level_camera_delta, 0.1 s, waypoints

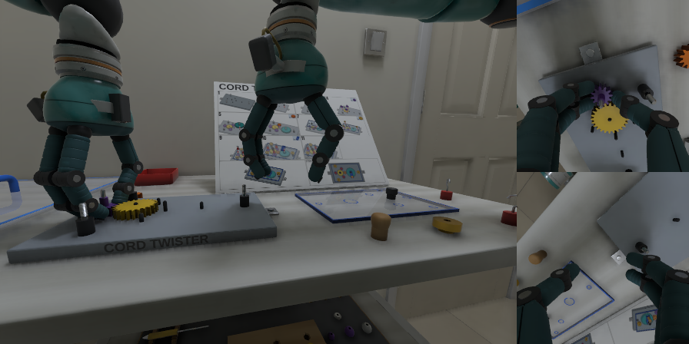R 39 34 247, 0 100 0, -89 0 45, 57, tips 0 -38 145, 12 36 147, -12 36 147. L -199 77 232, -1 100 -2, 15 2 99, 19, tips 0 19 146, 12 -18 147, -12 -18 147. Base. Head -11 9. Camera 108, 0 16 99, 100 0 0

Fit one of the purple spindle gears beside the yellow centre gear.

R500500500500500500501t500500500i500499500m500499500 L500496500500501500504t500503500i500497500m500497500 B499500500
